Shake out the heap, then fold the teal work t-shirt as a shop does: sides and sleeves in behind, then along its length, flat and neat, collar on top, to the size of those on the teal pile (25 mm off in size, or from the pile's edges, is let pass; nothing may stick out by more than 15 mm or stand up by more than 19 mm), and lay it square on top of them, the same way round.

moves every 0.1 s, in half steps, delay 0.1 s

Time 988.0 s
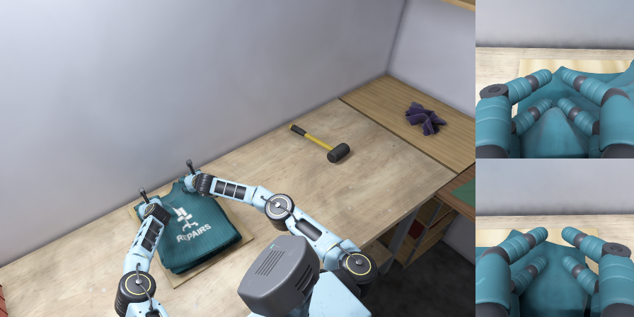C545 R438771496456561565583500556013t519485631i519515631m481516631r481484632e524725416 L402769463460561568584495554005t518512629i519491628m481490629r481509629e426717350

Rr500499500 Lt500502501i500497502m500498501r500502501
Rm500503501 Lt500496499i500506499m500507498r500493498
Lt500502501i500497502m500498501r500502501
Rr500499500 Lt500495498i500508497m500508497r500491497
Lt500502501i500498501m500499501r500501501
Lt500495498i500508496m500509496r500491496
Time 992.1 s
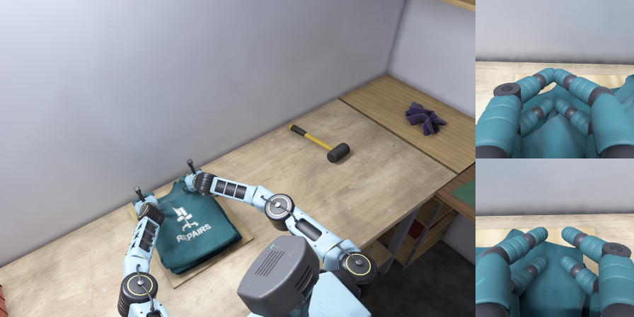C545 R439772497456562565583500555013t519485631i519515631m481514631r481484631e524725416 L399767467464555575586489550000t518504631i519495633m481492630r481507630e427720351

Rm500505501r500503499
hold
hold
Rm500504502
L504500498
Rr500503499
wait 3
Rm500505502
hold
L504498498t500480489i500532479m500526485r500475485
Rr500502500 L504496498t500477485i500536473m500530480r500471480
L504492498t500479487i500534476m500528482r500473483
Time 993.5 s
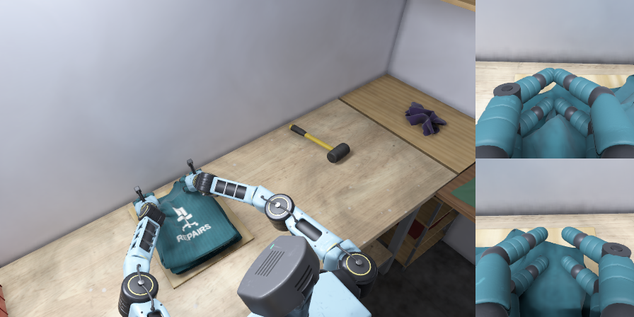C545 R439772497457562566583500555013t519485631i519515631m481514631r481485631e524725416 L399768467464555575586489550000t518504631i519495633m481492630r481507630e427720351

L503486497t500488493i500521487m500518491r500483491
Rr500502500 L503484497t500502498i500502496m500503498r500499499
L504482494t500508500i500493499m500496501r500505502
Rm500505502 L504484494501500502500t500508500i500492499m500494501r500507501
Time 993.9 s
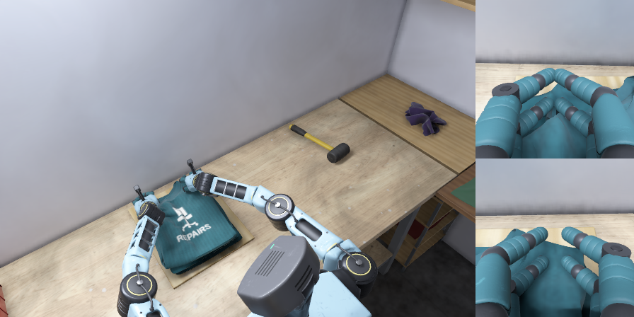C545 R439772497457562566583500555013t519485631i519515631m481515631r481486631e524725416 L399766467464555575586489550000t518506631i519494631m481491630r481508630e427719351

Rr500501500 L506486493m500494501r500508501
L506492493t500506500i500493500m500493500r500507500
Rm500506501 L506494493m500496500r500504500
L507496492t500509500i500490500m500491500r500509500
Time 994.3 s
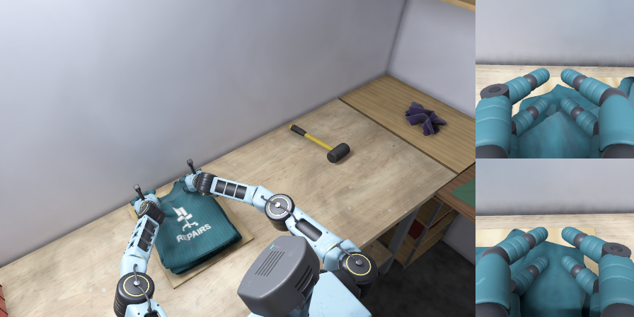C545 R439771497457562566583500555013t519485631i519515631m481515631r481486631e524725416 L400764466463554575586489550013t518515631i519486631m481485631r481515631e425717350

L509496491t500508500
L508498490t500508500i500491500m500492500r500508500
L509498491i500495500
L506500493
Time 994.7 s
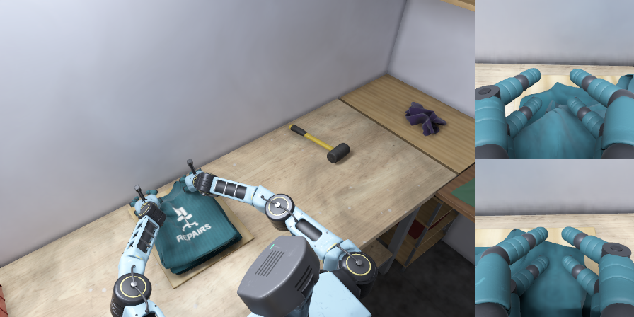C545 R439772497457562565583500555013t519485631i519515631m481516631r481486631e524725416 L401763465463554576586489550031t518524631i519477631m481477631r481524631e424716349

Rr500500499
hold
Rm500504501
hold
Rm500505502r500500501
Rm500505502 Li500501500m500501500r500499500
Lt500499500
Lt500496500i500503500m500504500r500496500
L503500503t500496499i500507498m500507498r500493498
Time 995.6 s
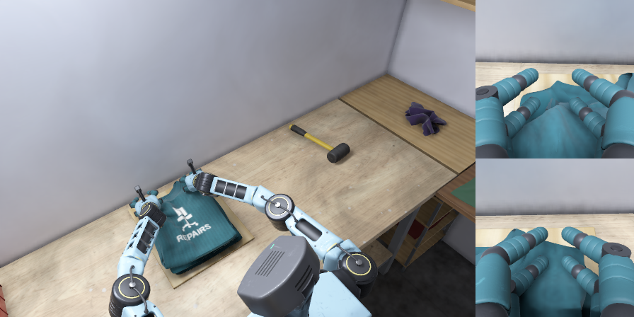C545 R439772497457562566583500555013t519485631i519515631m481515631r481485631e524725416 L401763465463554575586489550033t518525631i519475631m481475631r481525631e423716348

L504500505t500497500i500503500m500503500r500497500
L503502507503498501500t500498499i500504499m500504499r500496499
L503502505t500491498i500513496m500513496r500487496
L503504505t500496501i500504501m500504501r500497501
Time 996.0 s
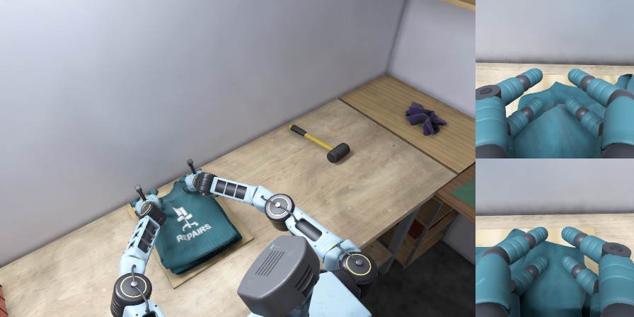C545 R439772497457562566583500555013t519485631i519515631m481515631r481485631e524725416 L401764466463554576586489550024t518521630i519480630m481480630r481520630e424716349

L503504505t500493501i500502501m500502501r500498501
L503504505t500498501i500500502m500500502r500500502
L503506503t500496500i500503501m500503501r500497501
L503506501t500496500
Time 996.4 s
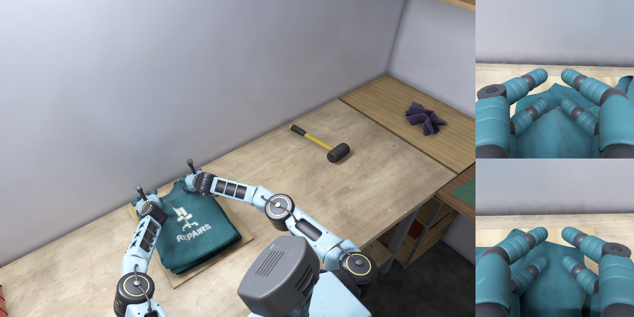C545 R439772497457562566583500555013t519485631i519515631m481515631r481485631e524725416 L401764467462553576586489550012t518514631i519485631m481485631r481515631e425717350

L502508499i500504500m500504500r500496500
Rm500504501r500499500 L502512499t500495498i500508497m500508497r500492497
L504514500t500499500i500502500m500502500r500497500
L504518500t500498500i500504499m500504499r500496499
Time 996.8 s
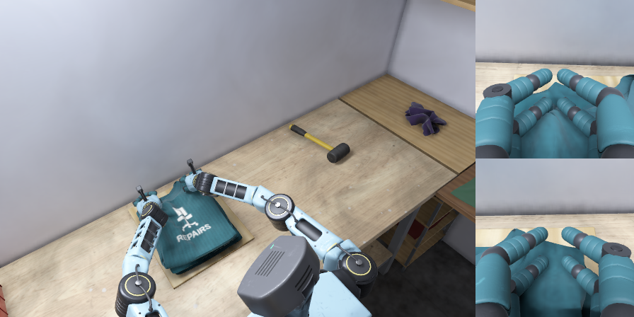C545 R439772497457562566583500555013t519485631i519515631m481515631r481485631e524725416 L401766467462553576586489550002t518509630i519491630m481491630r481509630e426718350

L504520500t500495498i500507497m500507497r500493497
R505502497 L504524498t500499500i500501500m500501500r500499500
L503524497t500502501i500498501m500498501r500502501
L503520497i500497502m500497502
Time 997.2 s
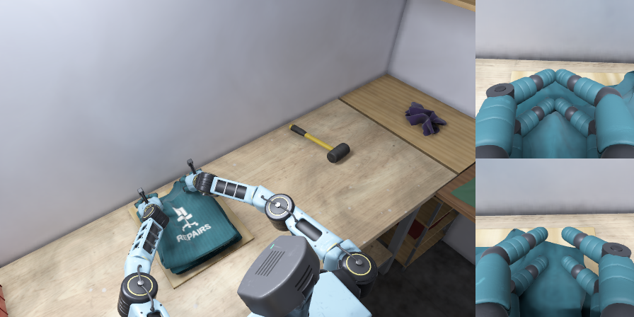C545 R439772497457562566583500555013t519485631i519515631m481515631r481485631e524725416 L401770467462553576586489550000t518508630i519493630m481493630r481507630e427720351

L503514497r500502501
Lm500498501
Lr500501501
L502504499m500497501
Rm500505502 Lr500501501
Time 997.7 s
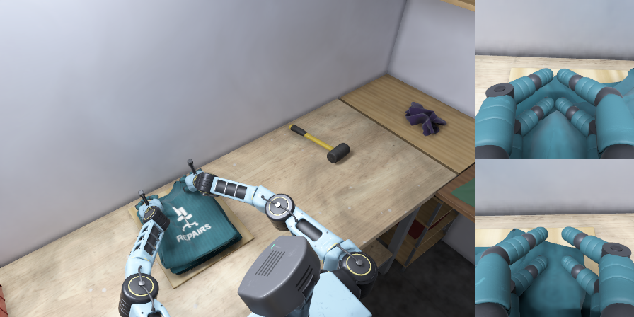C545 R439771497457562566583500555013t519485631i519515631m481515631r481485631e524725416 L401771467462553576586489550002t518510631i519491631m481492631r481509631e427722351

hold
Lm500496502
Lr500501501
Rr500501500 L500504500503500501500
hold
R506504499 L497506503r500501500
L495506504504500500500r500501500
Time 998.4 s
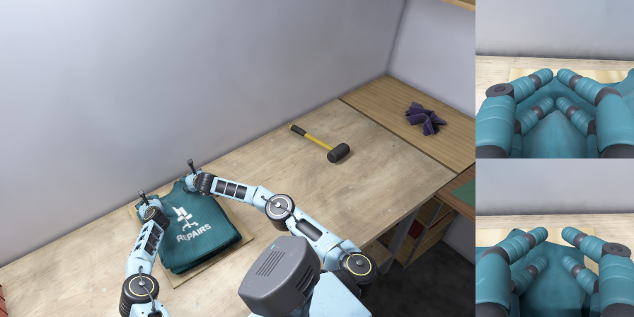C545 R439771497457562566583500555013t519485631i519515631m481515631r481485631e524725416 L401771467462553576586489550002t518510631i519491631m481491631r481509632e427722351

L494506507m500496501
R507504501m500505501 L494506507507502501500r500501500
L495506509
R507504501 L493506510507502501500
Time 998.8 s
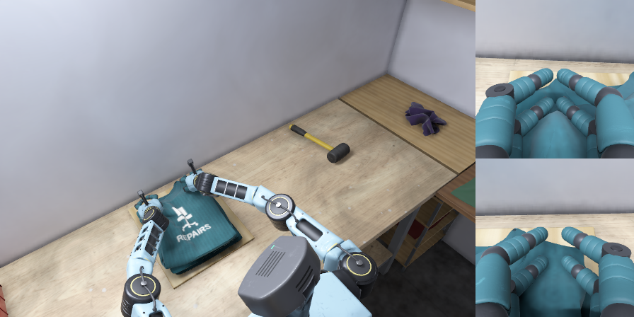C545 R439771497456562566583500555013t519485631i519515631m481515631r481485631e525725417 L401772468462551577586488550003t518510631i519491631m481491631r481510632e428723352

R508504503 L494506511
R508504503500498500500m500504501 L494506511507502501500m500495502
L493506510r500500499
R508504503 L493506510507500501500r500499499
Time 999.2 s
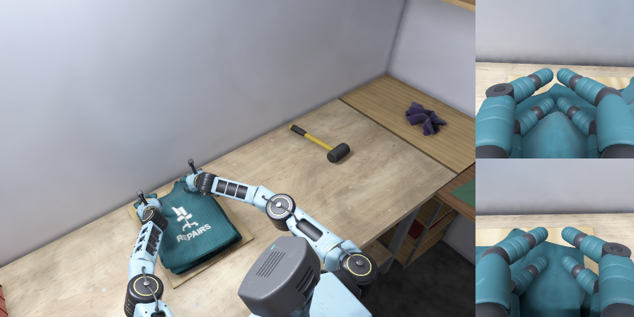C545 R439771497456562565583500556013t519485631i519515631m481515631r481485631e525725417 L400772470463549579586486549003t518510631i519491631m481491630r481510631e429725353

L493506510506500499500
R506504504 L494506511506500499500m500494503
L494506511504502500500r500499500
R506504504 L493506510504502500500
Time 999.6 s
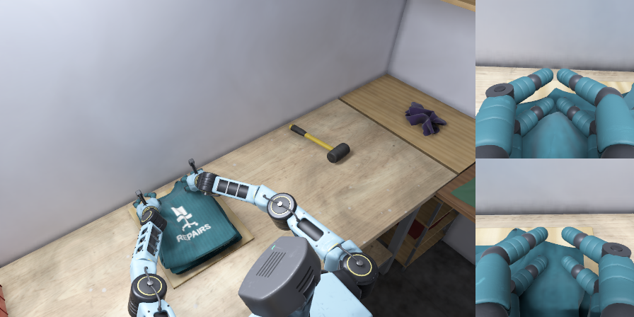C545 R440771497456562565583500556013t519485631i519515631m481515631r481485631e526725417 L398772471464546581587485548003t518510631i519491631m481492630r481510631e431727354

L493508510504502500500
R506506504 L493508510504502500500m500493503
R506504504r500502499 L496508511504502500500
L496506511504500500500
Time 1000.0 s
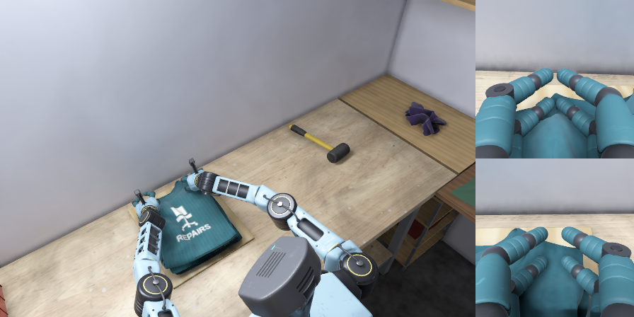C545 R440771497456562565583500556013t519485631i519515631m481515631r481485631e526725417 L397772473465545582587483546003t518510631i519491631m481492630r481510631e435729356

L497506508504500500500r500499500e550528519
R504504505 L497508503504500500500m500492503e548526518
Rm500505501 L497508499m500492503e536518512
Rr500501500 Le526514508
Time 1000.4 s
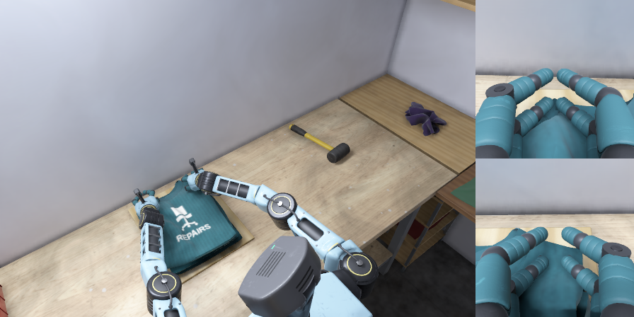C545 R441772498456562565583500556013t519485631i519515631m481515631r481485631e526725417 L397771475465543583587482545003t518510631i519491631m481491631r481509631e441733358

hold
R503504501 Lm500492503
hold
hold
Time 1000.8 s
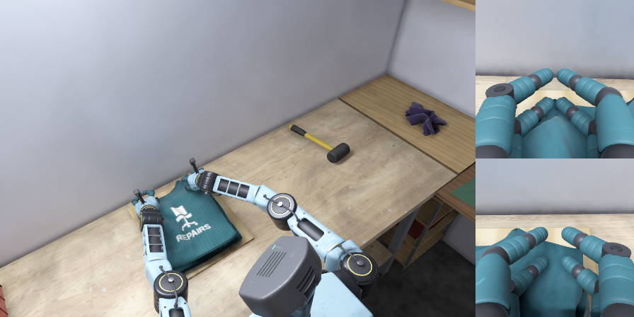C545 R441772498456562565583500556013t519485631i519515631m481515631r481485631e526725417 L397772475465542584587482545003t518510631i519491631m481492631r481509631e444734359

Lr500501500
Lm500491503
hold
R503502501t500499500r500500501 L501506497i500499500m500489503e487500495
R503498501 L499502498e487498495
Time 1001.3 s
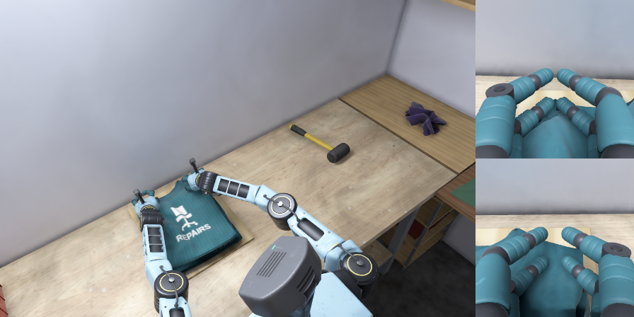C545 R441772498456562565583500556013t519485631i519515631m481515631r481485631e526725417 L397772475465542584587482545003t518510631i519491631m481492631r481510631e444734359

R503494501t500499500i500501500m500505502r500499501 L499498498t500501500m500488503r500501500e492496497
R503490501r500499500 L497490499i500499500m500488503e485490496
R502484499500502500500t500499500i500502500m500505501r500498500 L499484498t500502500i500498500m500487503r500502500e473482490
R501478497t500499500m500503500 L499476494
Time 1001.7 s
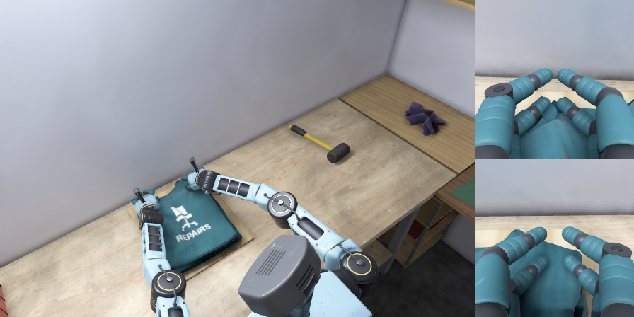C545 R441771499456562565583500556015t519484631i519516631m481519632r481485632e526724418 L396771476465542584587482546004t518510631i519490631m481484633r481511631e443733359

R501470493t500497500i500503500m500500499r500497500 L501470488t500504500i500496500m500500499r500504500
R503466492 L502466486498500501500m500505498
R505466491t500496500i500504500m500500499r500496500 L504466485496500500500t500505500i500495500m500504498r500505500
R505466491497500499500t500496500i500504500m500502500r500496500 L506464484492500497500t500505500i500495500m500501498r500505500
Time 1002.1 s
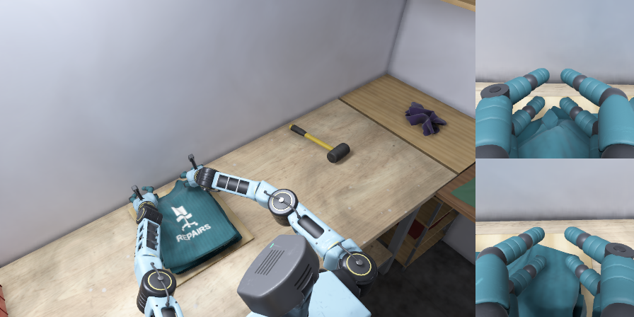C545 R440766498457562566583500555021t519482631i519518631m481520632r481482632e527722418 L396767475465542583587483546012t518514631i519486631m481482632r481514631e436728357

R507462490496500500500t500496500i500504500m500503500r500496500 L507462481488500497500i500495500m500498499
R507460486493498499500t500495500i500505500m500505500r500495500 L507458477485500496500t500506500i500493500m500494500r500507500
R510458482493498499500 L510456473485500496500t500504500i500495500m500496500r500505500
R511456480493498499500t500494500i500506500m500506500r500494500 L511454471485498496500t500508500i500492500m500492500r500508500
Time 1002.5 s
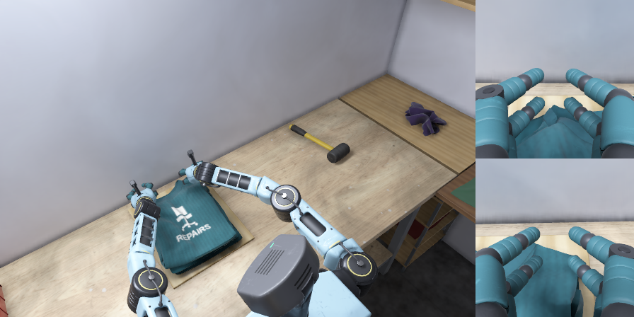C545 R441761497457564564583501556031t519476631i519523631m481523632r481477632e529718420 L396761473465549580587484547024t518520631i519480631m481480631r481520631e432721355

R512456477493498499500t500497500i500504500m500504500 L512454468485498496500t500504500i500496500m500496500r500504500
R512454477493498499500t500494500i500507500m500507500r500493500 L514454467485498496500t500508500i500492500m500491500r500509500
R512456474493498499500t500497500i500504500m500504500r500496500 L513456466485498496500t500504500i500496500m500496500r500504500
R512456474493498499500t500493500i500508500m500507500r500493500 L513456466485498496500t500509500i500491500m500491500r500509500
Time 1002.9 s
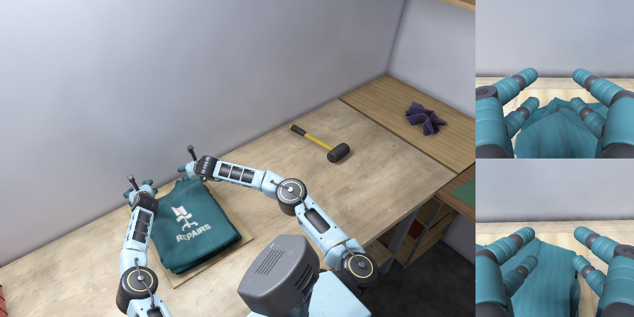C545 R442753494456566561583503556042t519471631i519529631m481529632r481471632e532713421 L398753469465556575586487549038t518528631i519473631m481473631r481527631e428714352

R515458475493498499500t500496500i500504500m500504500r500496500 L513458466485498496500t500504500i500496500m500496500r500504500
R516460477492500497500t500492500i500508500m500508500r500492500 L514460467485500496500t500509500i500490500m500490500r500510500
R516462477492500497500t500496500i500504500m500504500r500496500e509474500 L514462469484500494500t500504500i500495500m500496500r500505500
R516464477491500495500t500492500i500509500m500509500r500491500 L517462470484500494500t500509500i500490500m500490500r500510500
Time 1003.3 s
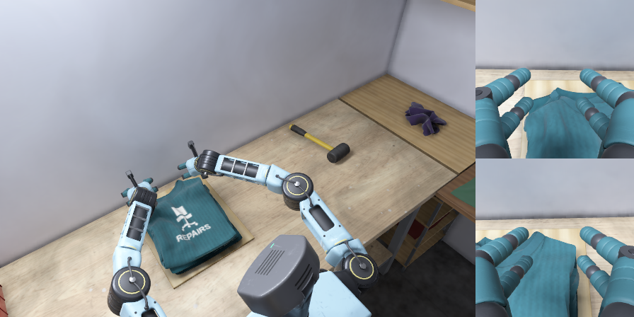C545 R444747490457569558582504557056t519464631i519535631m481536632r481465632e536709423 L399747463466563570585489551054t518536631i519465632m481465631r481535631e425707348

R516464477491498495500t500496500i500505500m500505500r500495500 L515464471483500492500t500504500i500495500m500495500r500505500
R517466475489498494500t500491500i500509500m500509500r500490500 L517466470486500493500t500509500i500490500m500490500r500510500
R517466475489498494500t500495500i500505500m500505500r500495500 L519468469486500493500t500504500i500495500m500495500r500505500
R519468474489500494500t500491499i500509499m500509499r500491499 L519468469486500493500t500509500i500490500m500490500r500509500
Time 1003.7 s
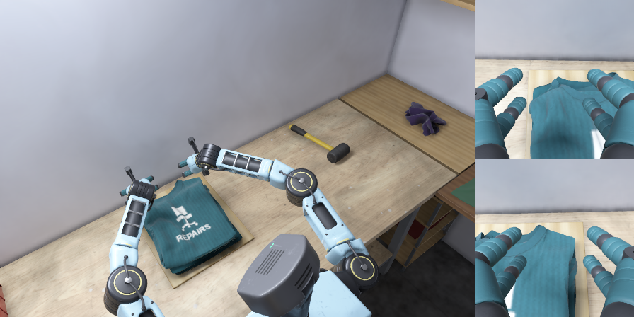C545 R446741487458573553582505557071t519456632i519543631m481543632r481457632e538704423 L402741459469570564585490552070t518543631i519457632m481457632r481543631e424703347

R519468474489500494500t500495499r500494499 L520468467485500491500t500505500i500495500m500494500r500505500
R520470471489500494500t500492500i500509500m500509500r500491500 L520468467485500491500t500509500i500491500m500491500r500509500
R520470471489498494500t500496500i500505500m500505500r500495500 L522470466485500491500t500505500
R520472471490498493500t500493500i500508500m500508500r500492500 L520472467486500493500t500508499i500492499m500492499r500508499
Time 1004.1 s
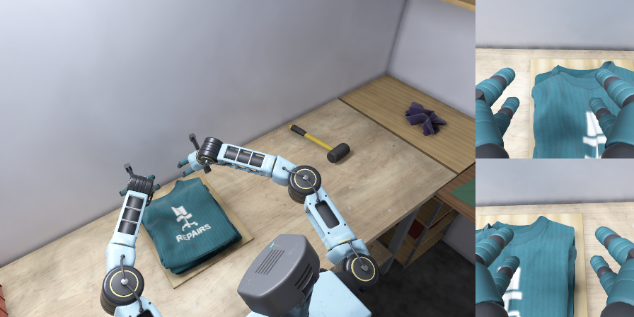C545 R449736482460578548582506557088t519448631i519552631m481552631r481448631e540701423 L405736454472576558585491553086t518552631i519449632m481449632r481551632e424699345

R519476474490498493500i500505500m500505500r500495500 L519476469486500493500i500494499r500506499
R518482476491500495500t500494500i500506500m500506500r500494500 L517480475489500494500t500505500i500494500m500494500r500506500
R513484481492500497500t500496500i500504500m500504500r500496500 L512484479491500495500t500504500i500496500m500496500
R511488486495500498500i500503500m500503500 L510490484494500496500r500503500
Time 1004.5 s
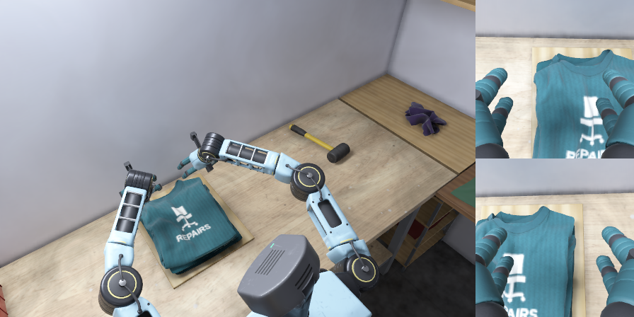C545 R452733478462582544582507557101t519441631i519558631m481558631r481442631e542699423 L408733449474581552584492553101t518559631i519441631m481442631r481558631e424696343

R506492489497500497500 L508494488495500498500t500501500
R506496493 L505496491
hold
R503498497
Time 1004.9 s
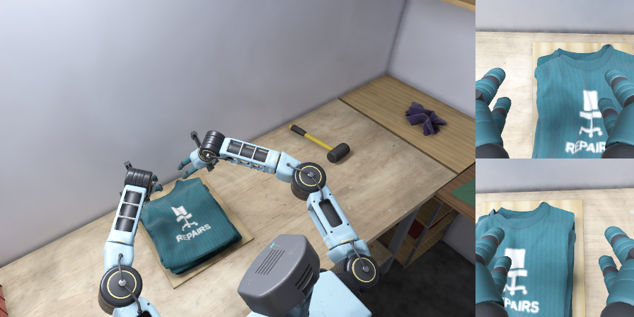C545 R453731477463583542582507557105t519440631i519560631m481560631r481440631e542698423 L409732447475583550584493553104t518560631i519440631m481440631r481560631e424695343

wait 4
R501500497
L500498496
hold
R501498497
hold
hold
hold
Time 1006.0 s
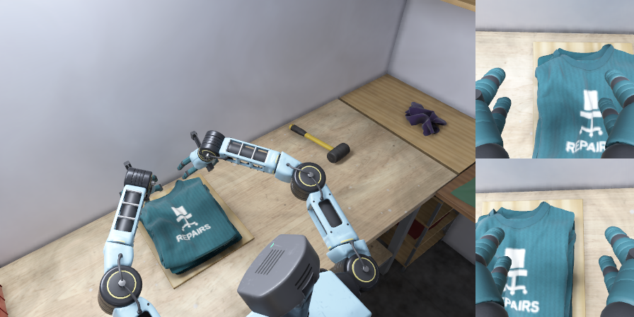C545 R453731477464583542582507557105t519440631i519560631m481560631r481440631e542698423 L408732447475583550584493553104t518560631i519440631m481440631r481560631e424695343

R502500495 L503500497
R505502491t500501500i500498500m500499500 L506502493t500498500i500501500m500501500r500498500
R508504488t500505502i500493502m500493502r500506502 L508504490t500495502i500507502m500507502r500492502
R510506482499500498500t500503500i500497500m500497500r500503500 L510506484t500497500i500502500m500502500r500497500
R513508476t500505501i500492502m500493502r500507502 L512508479497500499500t500496501i500506501m500506501r500494501
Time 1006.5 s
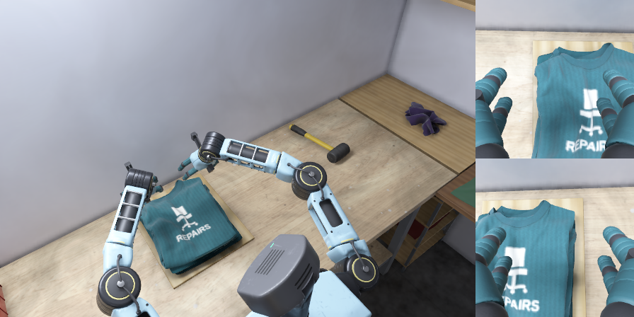C545 R453732476464583542582507557099t519442632i519557632m481558632r481442632e543698423 L409732447475583550584493554098t518557632i519443632m481443632r481557632e423695342

R515512471498500496500t500502499i500499499m500498499r500501499 L517512475t500498499i500501499m500501499r500499499
R518516463498500496500t500502500i500495500m500496500r500503500 L522516470496498500500t500495501i500509501m500509501r500491501
R520518458498500496500t500509501i500486501m500486501r500514501 L524520467496498500500t500498499i500501499m500502499r500498499
R523520454497500495500t500502500i500499499m500499499r500502499 L527522463493500499500t500496501i500506501m500506501r500493501
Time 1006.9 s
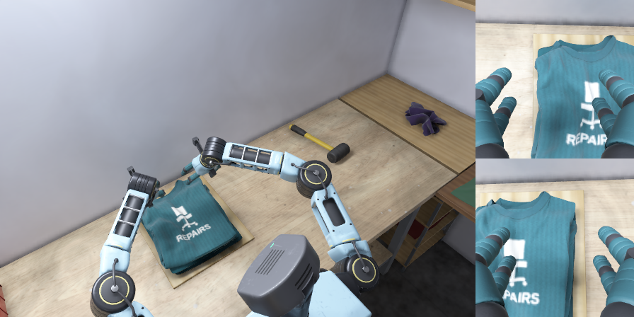C545 R455734471465584542582506557091t519446632i519553632m481553632r481446632e547697424 L412734443475584549584494554089t518553632i519448632m481448632r481551632e421694339

R525522453t500502500i500497500m500497500r500502500 L528522461493500499500t500489500i500515500m500516500r500484500
R525524453496500495500t500510500i500486500m500486500r500512500 L528522461493500499500t500499500i500501500m500501500r500498500
R523524454496500495500t500501500i500497500m500498500r500501500 L526524462t500493500i500511500m500511500r500489500
R522524452495500494500t500509500i500485499m500486499r500514499 L527526463493498499500t500502499i500496499m500497499r500504499
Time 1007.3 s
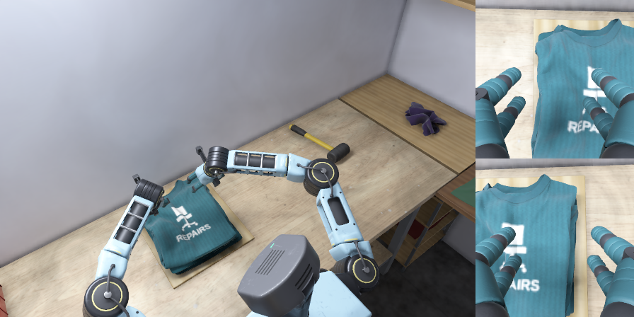C545 R459738464467585541582505557073t519454632i519543632m481543633r481455633e552697425 L416738437475585546584495554076t518547632i519456633m481456632r481543632e418693336

R521524455t500498499i500503499m500504499r500495499 L525526464493498499500t500495500i500507499m500508499r500492499
R521526455497502493500t500505499i500493499m500494499r500505499 L525524464493500499500t500499499i500497499m500497499r500504499
R521526460t500502499i500505499m500503499r500498499e509496500 L524524465493500499500t500496500i500506499m500506499r500492499
R521524460497500495500t500502500i500498499m500496499r500505499 L524524467493500499500i500499499m500498499r500503499
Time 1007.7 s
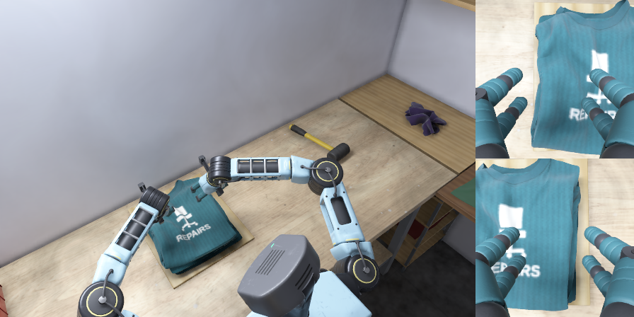C545 R463743456470587539583503556065t519457631i519538632m481540632r481458632e555697426 L420743431475587543583497555070t518544631i519458632m481459632r481540631e416693333

R519524460497500495500t500503500i500502500m500500499r500502500 L523524468t500496500i500507499m500508499r500492499e498494492
R519524460497500493500t500504500i500494500m500494500r500504500 L523524469493500499500i500501500m500500499r500501500e498496492
R518526463i500498500m500498500 L522524470t500496500i500508500m500509500r500491500
R516526464496500495500t500503500i500493500m500493500r500506500 L520526471493500499500t500496499i500501500m500500501r500501500
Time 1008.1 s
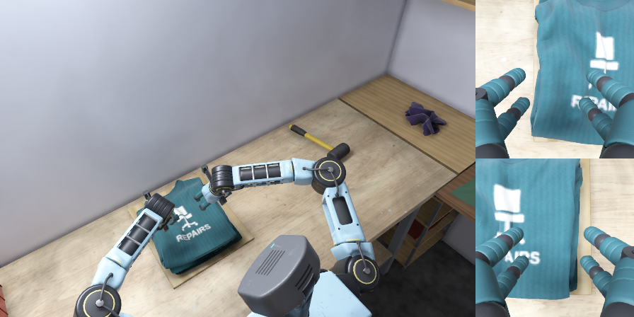C545 R466747450473588538583501556061t519460631i519537631m481537631r481461632e557696426 L424747426475588540583498555062t518540631i519462631m481463631r481537631e415692330

R517526466496500495500t500509499i500485498m500485498r500516498 L518526472493498499500t500495499i500509499m500509499r500491499
R517526466496500495500t500503500i500496500m500496500r500504500 L520526471t500496500i500501500m500499500r500501500
R517524466496500495500t500509499i500488498m500488498r500512498 L520526471495500498500t500495500i500509499m500509499r500491499
R517524466496500495500t500501500i500505500m500505500r500496500 L520524471497500497500t500497500i500500501m500500501r500500501
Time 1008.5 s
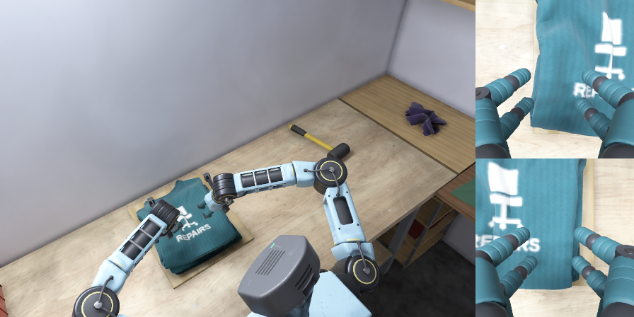C545 R468752444475590537583500556045t519466631i519528631m481528630r481471631e558697426 L427752421475590537583500556052t518535631i519467631m481467631r481532631e414692329

R515524465i500502500m500502500r500499500 L518524472497500497500t500495499i500508499m500508499r500492499
R515526467497500497500t500500501m500505501 L519526474497500497500t500497500i500500501m500500501r500501500
R514526467495500498500i500501501m500501501r500500501 L519526474494500496500t500495500i500508499m500508499r500492499
R513526472495500498500t500505499i500493499m500493499r500508499 L518526476t500497501i500500501m500500501r500500501
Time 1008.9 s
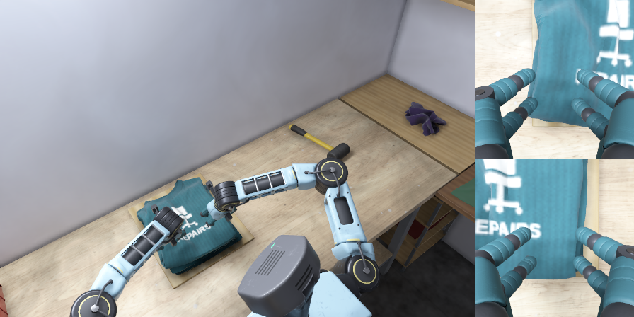C545 R471756439477591535583500556045t519469631i519529630m481530631r481470631e559698427 L430756417477591535583500556042t518530630i519472631m481472631r481528630e413693328

R512526474497500497500t500505500i500496500m500496500r500504500 L514526478494500496500t500496499i500508498m500508498r500492499
R511526480496500495500t500506499i500492499m500492499r500508498 L511526482t500497500i500501500m500500501r500500501
R508526483t500513497i500483495m500483495r500518495 L509528487497500497500t500495499i500509498m500509498r500492498
R506528489497500497500t500503500i500496500m500496500r500504500 L507526490t500501501i500499501m500499501r500501501
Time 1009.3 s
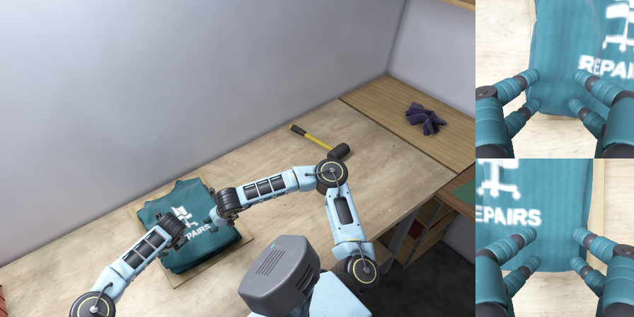C545 R472760435478592532583500556033t519475631i519523630m481524630r481477630e559699427 L432761413478592532583500556033t518526630i519476630m481476631r481524631e412694327

R504528494t500498501i500505501m500505501r500495501 L504526494t500500501i500497501m500498501r500502501
R505526496t500494502i500510503 L503526497t500501501m500495501r500504501
R503526497 L503526497m500497500
R503524497m500503501 L503526497i500499500
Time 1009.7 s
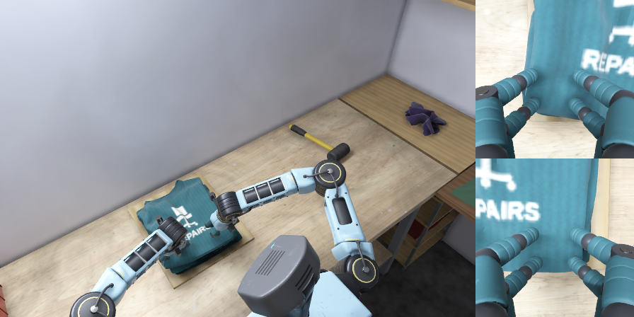C545 R473765434479593531583500556032t519475631i519524631m481524630r481477630e559701428 L432765413479592532583500556034t518526631i519475631m481475631r481524631e412696328

R501524497r500498501e494504501 L503524497
R501520497 L503522497
R501518497 L503518497
R501514497 L501514497
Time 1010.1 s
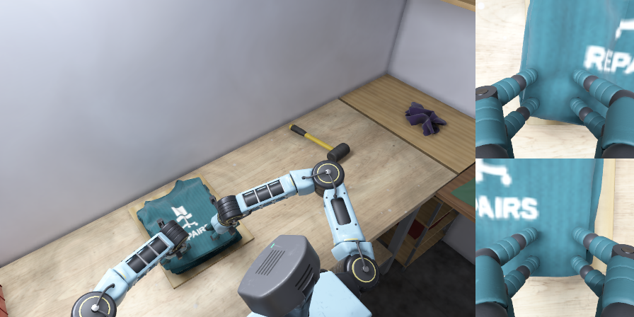C545 R473769434479593531583500556034t519475631i519525631m481526631r481474631e558702428 L432769412479592532583500556034t518525631i519475631m481475631r481525631e412698328

R502512499 L501510497
R502508499 L500508500
R502506499
hold
